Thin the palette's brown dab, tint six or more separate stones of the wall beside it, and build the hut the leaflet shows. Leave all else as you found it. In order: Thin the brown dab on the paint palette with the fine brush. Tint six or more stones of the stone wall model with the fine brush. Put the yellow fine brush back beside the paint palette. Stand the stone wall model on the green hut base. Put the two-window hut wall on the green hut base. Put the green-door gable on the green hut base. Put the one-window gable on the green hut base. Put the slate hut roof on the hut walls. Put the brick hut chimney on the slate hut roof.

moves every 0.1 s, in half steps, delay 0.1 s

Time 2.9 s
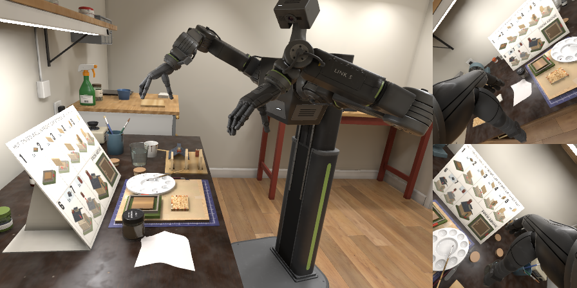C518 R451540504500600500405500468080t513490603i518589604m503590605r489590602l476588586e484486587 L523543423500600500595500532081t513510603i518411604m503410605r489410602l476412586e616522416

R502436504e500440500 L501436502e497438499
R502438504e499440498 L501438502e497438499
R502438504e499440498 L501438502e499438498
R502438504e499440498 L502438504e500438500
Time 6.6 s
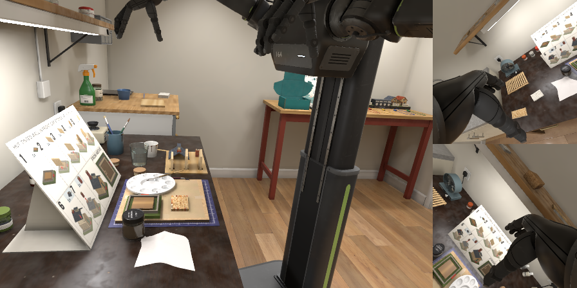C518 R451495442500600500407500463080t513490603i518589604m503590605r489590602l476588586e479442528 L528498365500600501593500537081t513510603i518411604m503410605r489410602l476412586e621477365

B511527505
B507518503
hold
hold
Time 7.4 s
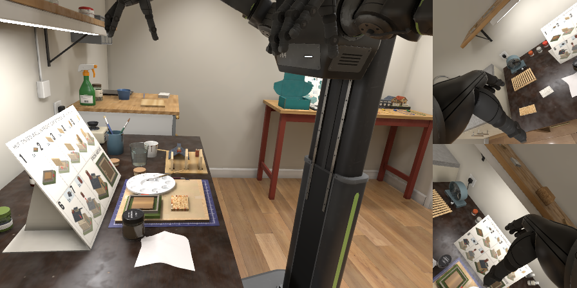C518 R451495428500600500408500461080t513490603i518589604m503590605r489590602l476588586e479442512 L529498352500600500592500539081t513510603i518411604m503410605r489410602l476412586e622477352

hold
hold
hold
hold
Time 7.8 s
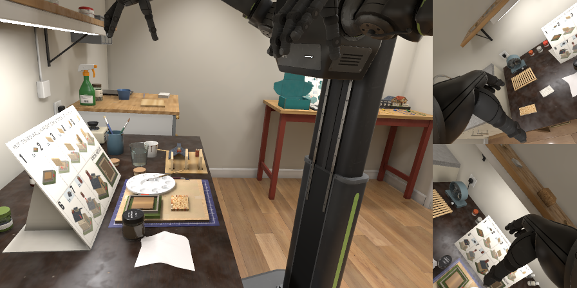C518 R452495427500600500408500461080t513490603i518589604m503590605r489590602l476588586e479442512 L529498351500600500592500539081t513510603i518411604m503410605r489410602l476412586e622477352

Rr500499500
Ri501500500m501500500r500483501l501493503
Ri502500500r501456489l503469505
Rm502500500r502448464l506449488
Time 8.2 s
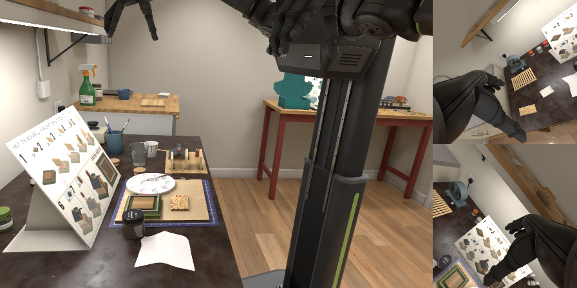C518 R452495427500600500408500461080t513490603i518589604m504590605r490578603l477583588e479442512 L529498351500600500592500539081t513510603i518411604m503410605r489410602l476412586e622477352

Rr502466456l505455464 L502498504
Rr501489467l504479461
Rl500498477
Rl500500495
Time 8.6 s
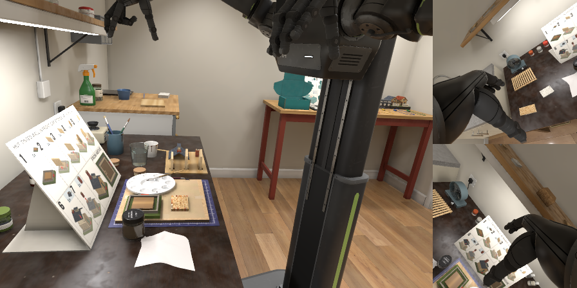C518 R452495427500600500408500461080t513490603i520589604m505590605r492534560l483532558e479442512 L529498351500600500592500539081t513510603i518411604m503410605r489410602l476412586e622477352

Rr500500498l500500498
R504502500498502496500
R511510499493506490500l500500499
R521522494483512479500l500500499e496508502
R532534488472520467500e496510504
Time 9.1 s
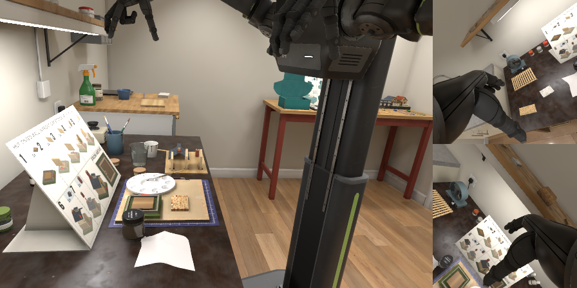C518 R452496426503600498407502463080t513489603i520589604m505590605r491534555l482532551e478442512 L529498351500600500592500539081t513510603i518411604m503410605r489410602l476412586e622477352

R545544482465530453500e494514505
R555550477455542438500e491520509
R565552474449556421500e489524514
R572550470443572405500e488530520
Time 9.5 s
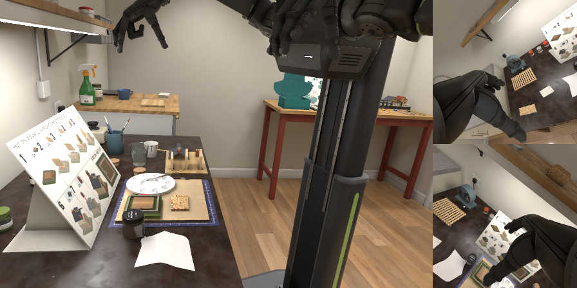C518 R460503422526594477405521477080t513489603i520589604m505590605r491534555l482533550e477445514 L529498351500600500592500539081t513510603i518411604m503410605r489410602l476412586e622477352

R571544468441588388500e487534522
R565536469442606372500e487538522
R551530472448622356500e486542525
R529526478453636345500e487546527
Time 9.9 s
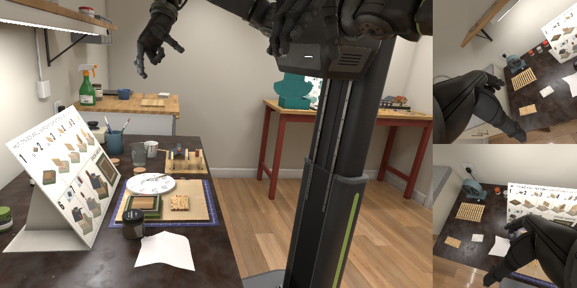C518 R472509415550554432430571504080t513489603i520589604m505590605r491534555l482533550e475450517 L529498351500600500592500539081t513510603i518411604m503410605r489410602l476412586e622477352

R505528488459648330500e487550531
R477536503465658320500
R454552523470668311500
R434572547473674305500
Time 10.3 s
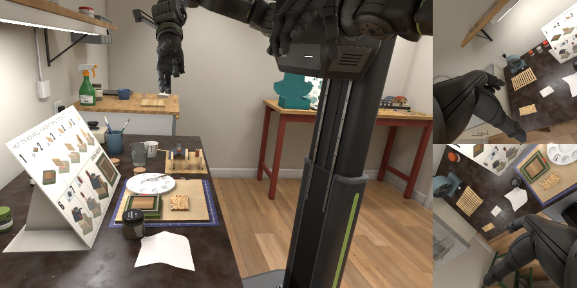C518 R471512412503505400522597506080t513489603i520589604m505590605r491534555l482533550e473457522 L529498351500600500592500539081t513510603i518411604m503410605r489410602l476412586e622477352

R425596574474680302500
R425620600474682307500e497554542
R434640627474686316500e499550538
R451650648473690330500e501546533
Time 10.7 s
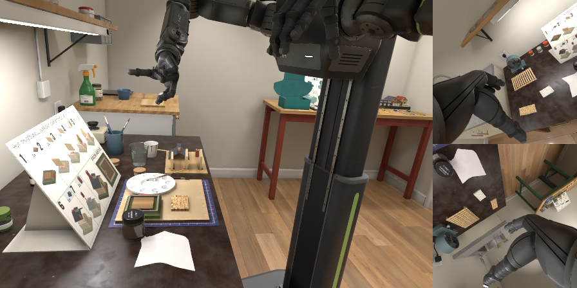C518 R457528423431535436573531439080t513489603i520589604m506590605r491534555l482533550e473465528 L529498351500600500592500539081t513510603i518411604m503410605r489410602l476412586e622477352

R472654666473694348500e503544532
R493652682476694369500e505540531 Le497500499
R516644691483690390500e504536530
R535630693489682411500e505532529
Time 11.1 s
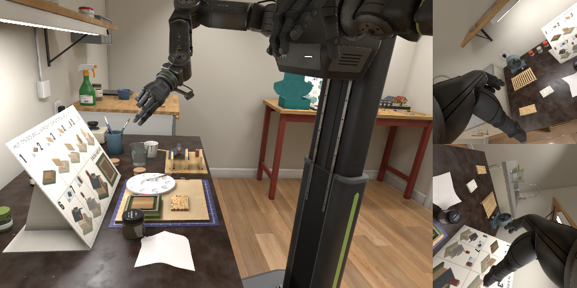C518 R452551447445583492498488401080t513489603i520589604m506590605r491534555l482533550e473471533 L529498351500600500592500539081t513510603i518411604m503410605r489410602l476412586e622477352

R550612692497672432500e506530526
R561590682504658451500e505524520
R567570668512642465500e506524521
R567552650515622477500e505518515
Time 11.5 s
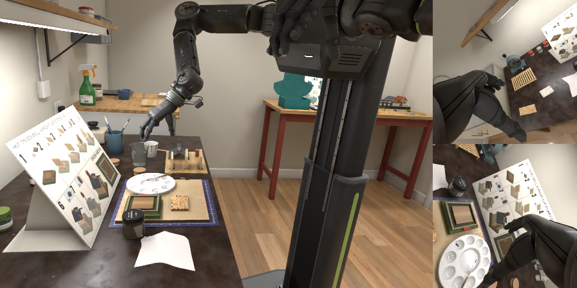C518 R461572481498598519411507456080t513489603i520589604m506590605r491534555l482533550e474477539 L529498352500600500592500539081t513510603i518411604m503410605r489410602l476412586e622477352

R563538629520602486500e505520515
R555524604519582493500e504514507
R542514579516560496500e503510505
R531508554513540498500e500504500
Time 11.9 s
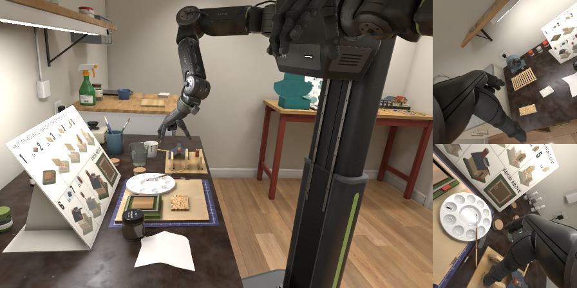C518 R471578501519596523402517511080t513489603i520589604m506590605r491534555l482533550e475479542 L529498352500600500592500539081t513510603i518411604m503410605r489410602l476412586e622477352

R517502529e500502500
hold
hold
R501500502
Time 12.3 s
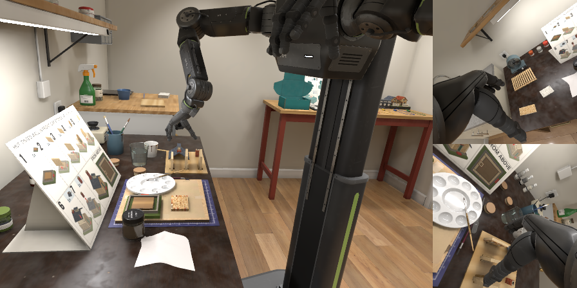C518 R474579506522594524404516524080t513489603i520589604m506590605r491534555l482533550e476480542 L529498352500600500592500539081t513510603i518411604m503410605r489410602l476412586e622477352

hold
hold
R498508501497508504500t500504501i500493501m500496500
R495518498496516509500t500510501i500487501m500490500
R488534495490530516500t500511501i500486501m500488500
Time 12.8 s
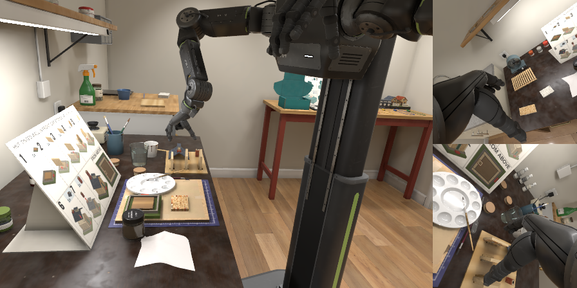C518 R474580506522595523405515527076t513494604i520581605m505585605r491534555l482533550e476481541 L529498352500600500592500539081t513510603i518411604m503410605r489410602l476412586e622477352

R485546492487540522500t500513500i500489500m500488500
R482558491484550526500t500512500i500489500m500488500
R481564489483554529500t500512500i500489500m500488500e505566470
R480566488482556531500t500513500i500489500m500488500e507566470
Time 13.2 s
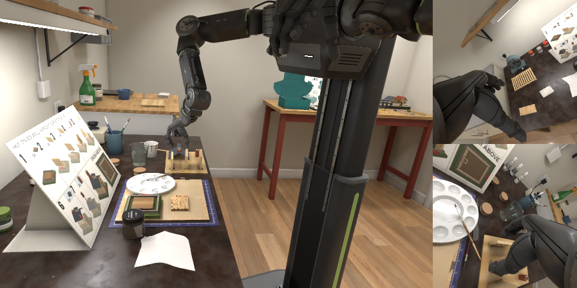C518 R470589504514598511413507549046t513509605i520566606m505569605r491534555l482533550e476489539 L529498352500600500592500539081t513510603i518411604m503410605r489410602l476412586e622477352

R482568487484554530500t500511500i500488500m500488500e509566464
R487566491486544525500t500510500i500494500m500488500e511560468
R491564496490530516500t500508500i500494500m500495500
R495556498494516510500t500504500m500496500
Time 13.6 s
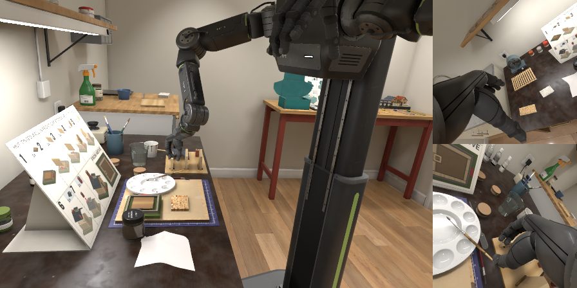C518 R467599502502600502428500569021t513522605i520556606m505556605r491534555l482533550e478499533 L529498351500600500592500539081t513510603i518411604m503410605r489410602l476412586e622477352

R498546501t500502499i500497499m500497499
R500530500t501512496i499493497m499492497r500500499l501501499
Rt500501500i500501500m500499500r500500501l501500500
Ri500502501m500502501r500500501
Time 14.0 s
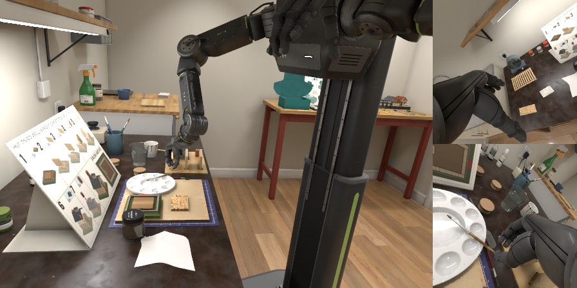C518 R467605501500600500430499571008t513530603i519550604m505550604r491534555l482533549e479504531 L529498352500600500592500539081t513510603i518411604m503410605r489410602l476412586e622477352

Ri501503501
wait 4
R502500504
hold
hold
R502508504
R502518504e507516501
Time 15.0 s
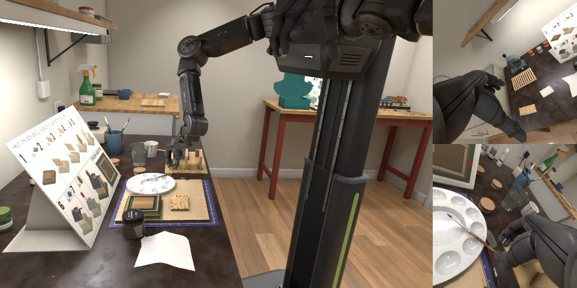C518 R467606501500600500430499571016t513525604i520553605m505554605r491534556l482533550e479504531 L529498351500600500592500539081t513510603i518411604m503410605r489410602l476412586e622477352

R501526502e513526503
R499528503500502500500e514528502
R499526503
R502524504
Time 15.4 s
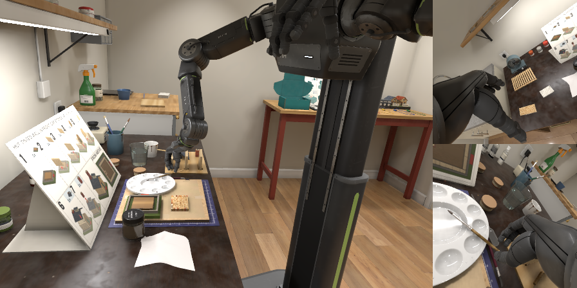C518 R467610502500600500430500572016t513525604i520553605m505554605r491534556l482533550e481508531 L529498351500600500592500539081t513510603i518411604m503410605r489410602l476412586e622477352

hold
hold
R501502502
Rt500503500i500498500m500497500
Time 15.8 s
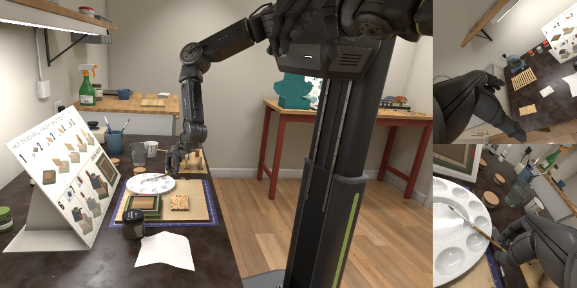C518 R467612502500600500431499572016t513525604i520553605m505554605r491534556l482533550e482510531 L529498351500600500592500539081t513510603i518411604m503410605r489410602l476412586e622477352

Rt500505500i500496500m500495500
R501500502t500505500i500496500m500495500
Rt500505500i500496500m500495500
Rt500504500i500496500m500495500
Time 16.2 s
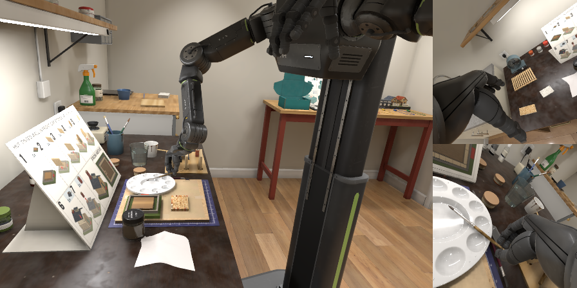C518 R467612502500600500431499572006t513530605i520549605m505548605r491534556l482533550e482510531 L529498351500600500592500539081t513510603i518411604m503410605r489410602l476412586e622477352

Rt500504500i500495500m500495500
Rt500502500i500495500m500495500
Rt500504499i499499500m500498499r500500499
Ri499500499r500500498l500500499
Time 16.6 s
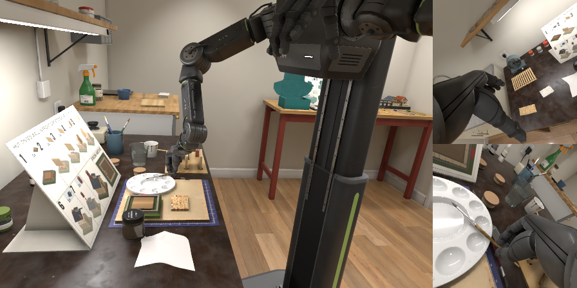C518 R467612502500600500431499572002t513531605i521546606m505545606r491534556l482533550e482510531 L529498351500600500592500539081t513510603i518411604m503410605r489410602l476412586e622477352

hold
Rm500499499r500500498l500500498
Rl500501499
hold
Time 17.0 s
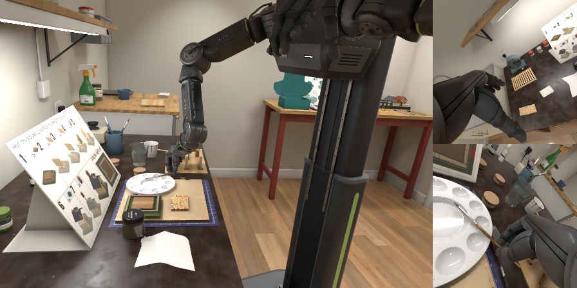C518 R467612502500600500431499572002t513532605i520547605m506546606r492534553l482533548e482510531 L529498351500600500592500539081t513510603i518411604m503410605r489410602l476412586e622477352

hold
R501484502500496500500
R499470498500492500500
R492464493500472500500e496478527
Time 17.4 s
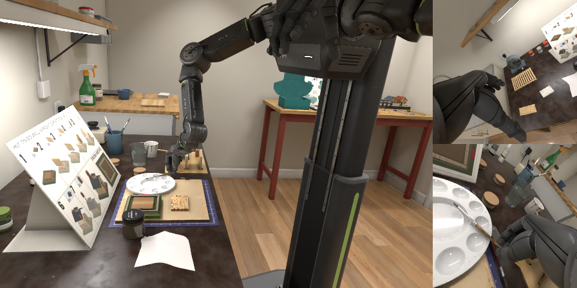C518 R467610502500600501429500571002t513532605i520547605m506546606r492534553l482534548e481509531 L529498351500600500592500539081t513510603i518411604m503410605r489410602l476412586e622477352

R487470487500452500500e502486539
R480480483499434498500e507492546
R478486478500424500500e513496547
R475490477500420500500e514498546
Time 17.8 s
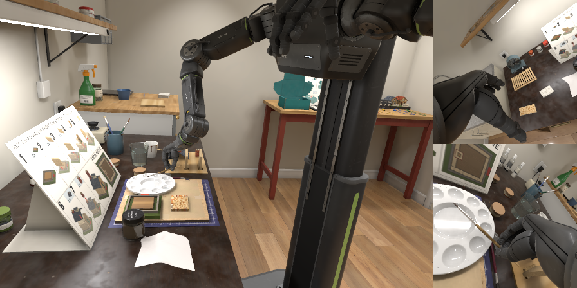C518 R464607499501600501412500547002t513532605i520547605m506546606r492534553l482534548e482507538 L529498351500600500592500539081t513510603i518411604m503410605r489410602l476412586e622478352

R475492477501418502500e512494541
R477492476504418500500e509492536
R476490474507418501500e505488529
R476484474514418502500e498482519
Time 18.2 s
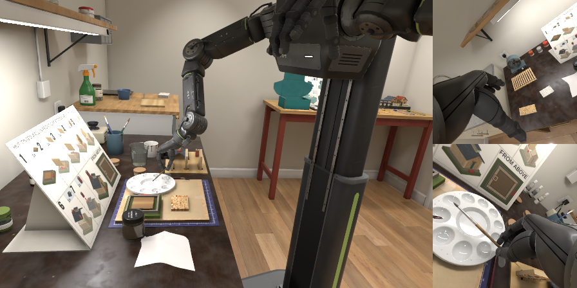C518 R461606495500600503401500510002t513532605i520547605m506546606r492534553l482534548e483506542 L529498352500600500592500539081t513510603i518411604m503410605r489410602l476412586e622477352

R478478473520420504500e498484514
R480472474527424509500e494482505
R481466476533428512500e494486501
R484462477539434520500e490488489
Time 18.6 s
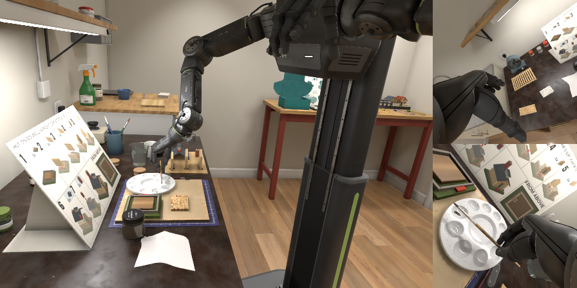C518 R456601491493599515407499463002t513532605i520547605m506546606r492534553l482534548e483503545 L529498352500600500592500539081t513510603i518411604m503410605r489410602l476412586e622477352

R487458478545440527500e490492485
R491458478549446536500e492500479
R493458481550452542500e492508471
R496460484551458544500e498516474
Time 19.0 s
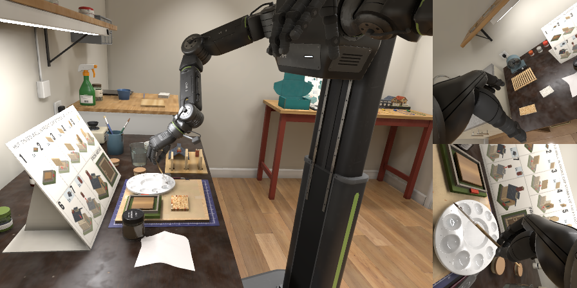C518 R454595488469589534424498435002t513532605i520547605m506546606r492534553l482534548e481502542 L529498352500600500592500539081t513510603i518411604m503410605r489410602l476412586e622477352

R495464487548462543500e504524480
R496472488538470535500e512528492
R498478492527478527500e513526500
R501488497517488516500e511520504
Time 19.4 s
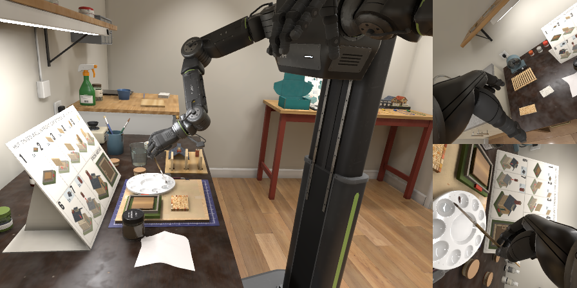C518 R452589486445571544437500422002t513532605i520547605m506546606r492534553l482534548e482506540 L529498351500600500592500539081t513510603i518411604m503410605r489410602l476412586e622477352

R500494500509494509500
hold
R501498502
hold
